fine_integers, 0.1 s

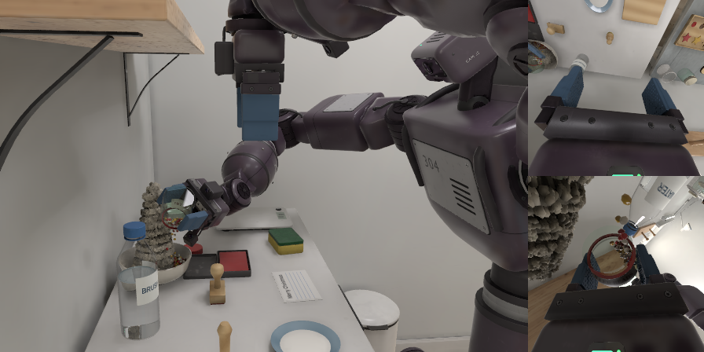R 694 -95 175, 63 77 12, -58 56 -59, 59. L 571 180 373, 0 0 -100, 0 100 0, 94. Camera 618 701 441, -11 -96 -25, -99 11 1
69446,-9490,17531,-10071,10553,2077,5906,57052,18043,37302,-5,31416,-3,9400

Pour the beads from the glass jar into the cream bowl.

70251,-9272,18267,-8813,10909,1237,4922,57064,18078,37269,-5,31423,0,9400
